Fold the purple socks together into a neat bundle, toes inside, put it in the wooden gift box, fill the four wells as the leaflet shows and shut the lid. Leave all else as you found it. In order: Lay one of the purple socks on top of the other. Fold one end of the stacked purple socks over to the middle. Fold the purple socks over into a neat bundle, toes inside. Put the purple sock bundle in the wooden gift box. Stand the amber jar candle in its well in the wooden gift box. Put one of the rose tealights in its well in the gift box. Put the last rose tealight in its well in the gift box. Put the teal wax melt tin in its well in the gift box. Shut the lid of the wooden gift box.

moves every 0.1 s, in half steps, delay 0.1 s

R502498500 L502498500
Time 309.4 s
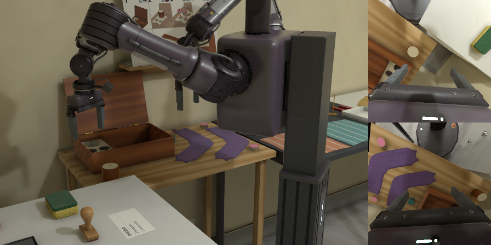C518 R501602622500600500450500413110e563490646 L422607562500600500450500413110e453519497

R502494500 L502492500
R502480500e496482499 L502480498e499482504
R504464499e496466499 L504464499e499466504
R504452499e498458500 L504452501e499458506
R504450499e500458500 L504448499e499458506
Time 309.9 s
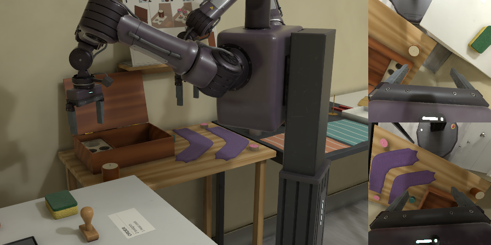C518 R501597622500600500450500413110e563486645 L422601562500600500450500413110e453515496

R502454500e496460499 L502454500e499458506
R502466500e490462501 L502466500e497462506
R502480500e484470502 L502478500e495472507
hold
hold
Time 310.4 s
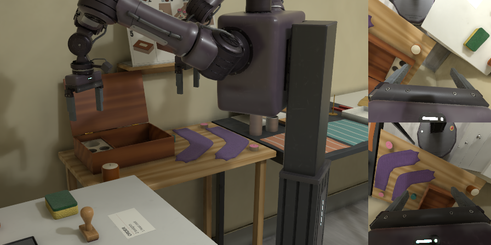C518 R501587622500600500450500413110e563475646 L422592563500600500450500413110e453505497

hold
hold
hold
B500500497
B499500489
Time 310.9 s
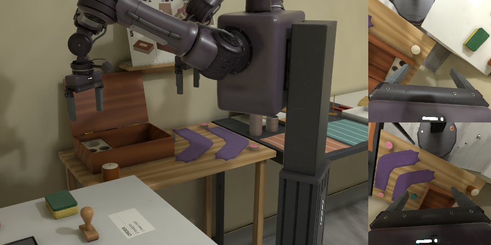C518 R501588622500600500450500413110e563475646 L422592563500600500450500413110e453505497

B499499476
B498498463
B498498452
L506498503 B497498443
B497498436
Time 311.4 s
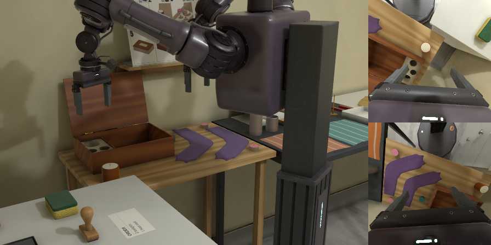C518 R512588630500600500439500421110e574475645 L426592580500600500439500421110e449505509

B497497430
B497497426
B496497425
B496498426
B496498429
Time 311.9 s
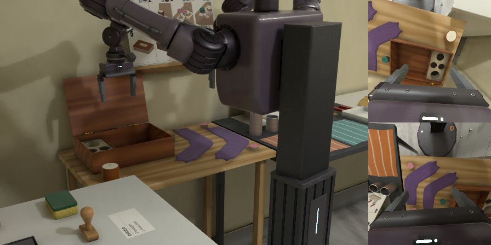C518 R538588640500600500420500440110e601475639 L442592617500600500420500440110e444505540

B497498434
B497497441
B498498449
B498499459
B499499471
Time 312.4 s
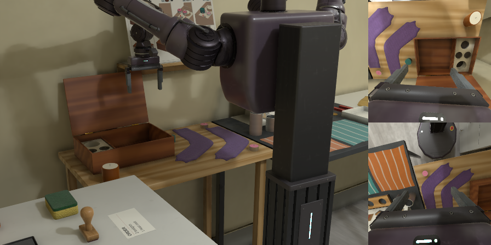C518 R561588644500600500408500460110e623475627 L462592642500600500408500460110e447505569

B499499484
hold
hold
hold
hold
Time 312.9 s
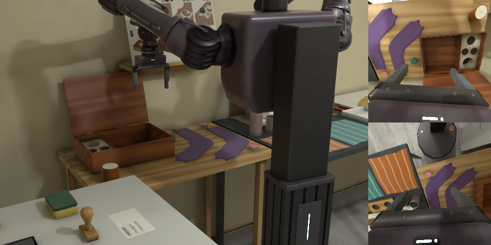C518 R565588643500600500407500464110e628475623 L466592646500600500407500464110e449505576

hold
hold
R493506503503512496496e481510522 L514504498506512501496
R480516509505526495485e464520543 L526512500514526504488
R463530521509544493500e443534563 L538524499523542507500
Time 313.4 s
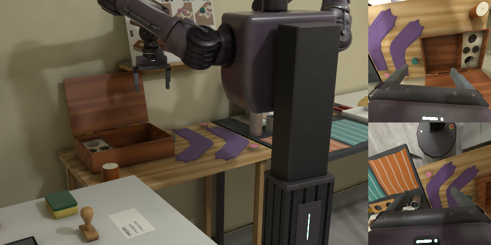C518 R564589644502600501405502470110e627476625 L468593646500600503405501470110e448505575

R451542531513558494473e423540562 L551534497529556512481
R446556541510560499500 L560540492528564514500e482524483
R447562549505558509463 L562546487524568516492e486528496
R451566558499554520500e490582573 L565552481518570519500e485538506
R458568565492546527467e527604583 L566558473514570518491e486546512
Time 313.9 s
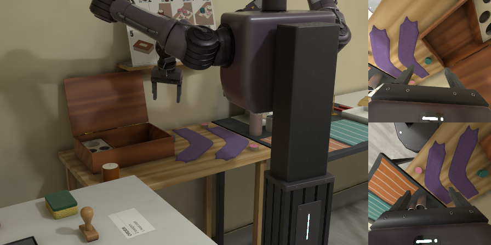C518 R549603655504600506402502522090e609487640 L482604645496596528404489525081e444509570

R466568572486540530500e541604568 L569562467508572517500e493538519
R467562574483538532487e545604555 L570564461503574519492e500534530
R471558577483538532500e541596540 L571564456499574518500
R474554581482540530493 L573560452495574518491
R476552585482542526500 L579556453492574517500
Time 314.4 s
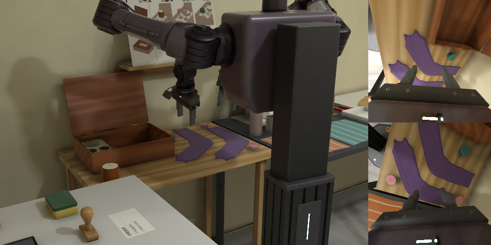C518 R540621675477597495421484559049e618513657 L501622635502595533446474580057e443519577

R475548587482542524493 L587550456490572517491
R477550588483544520500 L593542459488570516500e571508595
R480550586483544518495 L594536463485568518492e589506597
R478550582486542516500 L585542474483566518500e600514591
R481546574486538512497 L564550487481560518496
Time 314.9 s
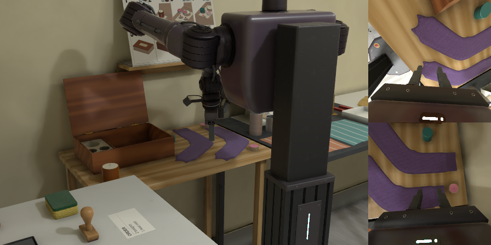C518 R533636699456590492455486588037e617534661 L525635624504598519513481597038e460522601

R484532558491530509500 L543544498484546514500
R489520537495522505500 L522532505488528510500
R494506517 L508516503493514505500
R497498504
hold
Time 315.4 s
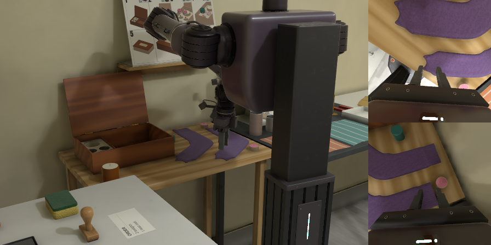C518 R530643710450587495474491596034e610545661 L534644625498600507544495590034e478528613

hold
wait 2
L498498498
R501496494 L496498497
hold
hold
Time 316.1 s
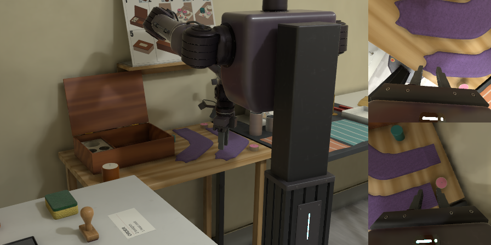C518 R530643710450587496474490596034e610545661 L533644624498600507543495590034e478527613

hold
R498504500494502497500 L500510498
R498510500489502494500 L500520498
R496518499485500492500 L498526498
R496522501483500490500 L498528498
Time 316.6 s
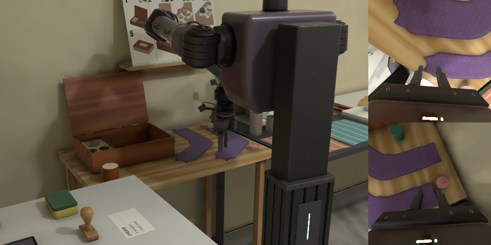C518 R530644710453588491475496597034e607546661 L533647624498600507543495590034e478529614

R496526499487500492500 L498528498
R499530496495500495500 L499528496
R501530494498500498500 L500524498
R503526494500500500491 L502520498500500500491
R503514492 L504512503
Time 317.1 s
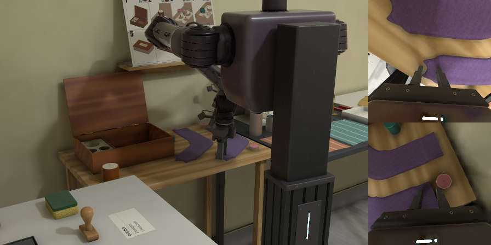C518 R529653711457589484475506597034e592555656 L533654624498600507543495590034e479535615

R506504487500500500483 L503504507500500500482
R506500485 L505502509
R506500487500500500491 L505502509500500500490
R504500484 L505502509500500500493
R504502484502500498495 L505502509500500500493
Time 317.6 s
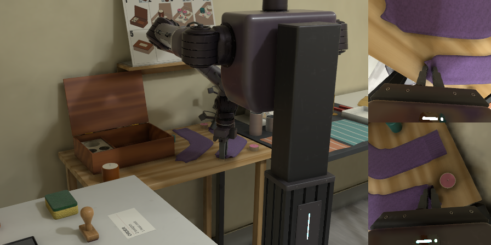C518 R529654709457589483474506597007e594556657 L534655627498600507543495590008e480536615

R504502484 L503502507
R504500486500500500500 L503502505500500500495
hold
R503502494 L502502502
hold
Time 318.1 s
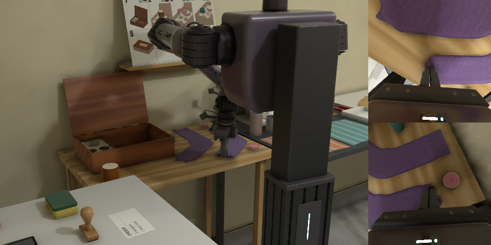C518 R530654707457589484475505597002e598554658 L535655628498600507543495590002e481536616

L500502498
hold
hold
R501488492504500503500 L498484498
R499470492509500505500 L497462495
R497448492517500508500 L497438495
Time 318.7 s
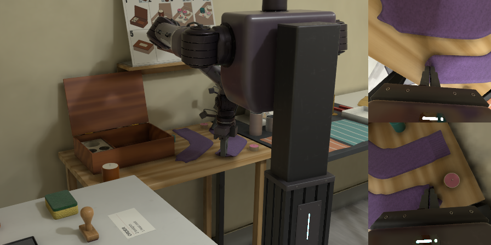C518 R530652706456589486475503597002e600553659 L535653629498600507543495590002e481536615

R495434489521500511500 L495424493
R496428487522500513500 L495418493
R494426487522500515500 L495418495
R490428488522500515500 L492420497
R485436490522500513500 L486426496500500502500
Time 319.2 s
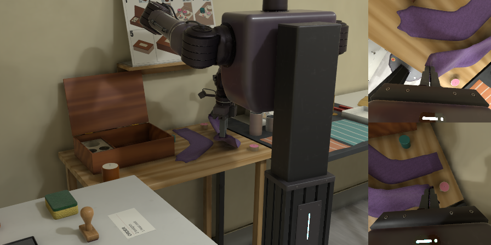C518 R529634704446584503476481595002e620541661 L533632628498600507543495590002e475523611

R465456491522500513500 L469448494
R447484490519500511500 L449476493
R439510489513500508500 L436506495e452494465
R442524496507500505500 L436530495
R448530497506500503500 L444542494
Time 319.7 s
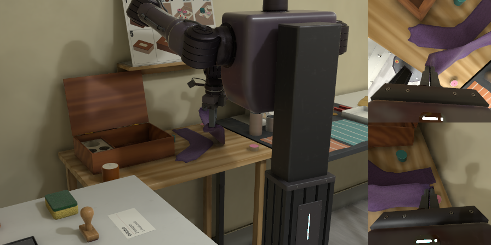C518 R517629702438577516478464591002e623540661 L521624627497600507543495590002e466515603

R454530496 L450544495
R458532494 L454542496
R460532496502500502500 L456542494e463544479
R462532497 L458544494e461556476
R462532497 L460544494e465556475
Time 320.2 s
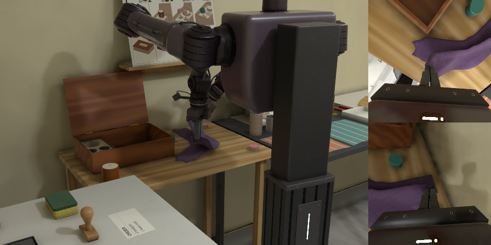C518 R504638702437575517479462590002e610548661 L508637626497600506543495590002e456523597

R466532499 L467542493e473542478
R472530498 L473538494
R476526499 L478534495e486534486
R480524499 L482532497e484538482
R484522500 L482530497
